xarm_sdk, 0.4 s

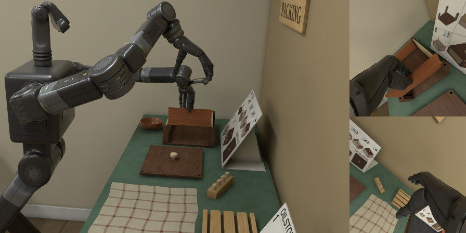R 522 -108 478, 0 0 -100, 100 0 0, 96, tips 15 -12 123, 21 106 124, 4 106 125, -13 107 122, -28 104 102. L 566 425 191, 2 2 -100, -26 -97 -2, 3, tips 15 -36 125, 21 -54 126, 4 -54 126, -13 -50 122, -28 -50 109. Base. Camera 416 -1389 766, 4 95 -32, 100 -3 3
right.set_servo_cartesian([521.5, -107.8, 477.7, -180.0, 0.3, 90.0])
right.set_gripper_position(850)
right.move_thumb(14.9, -12.0, 123.1)
right.move_index(21.1, 105.6, 124.2)
right.move_middle(4.0, 106.3, 125.3)
right.move_ring(-12.5, 106.7, 121.6)
right.move_little(-28.1, 104.4, 102.2)
left.set_servo_cartesian([565.7, 425.0, 191.1, -178.7, -1.0, -15.1])
left.set_gripper_position(29)
left.move_thumb(15.2, -35.6, 124.6)
left.move_index(21.1, -54.0, 126.0)
left.move_middle(3.5, -53.7, 125.6)
left.move_ring(-12.8, -50.1, 121.9)
left.move_little(-27.9, -50.1, 109.2)
base.move(0.0, 0.0, 0.0)

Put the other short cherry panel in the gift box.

left.set_servo_cartesian([564.8, 426.1, 183.0, -179.2, -1.0, -14.6])
left.set_gripper_position(0)
left.move_thumb(15.1, -52.6, 118.6)
left.move_index(20.0, -40.5, 120.3)
left.move_middle(3.5, -53.4, 125.5)
left.move_ring(-12.1, -46.6, 120.3)
left.move_little(-27.7, -50.8, 109.2)
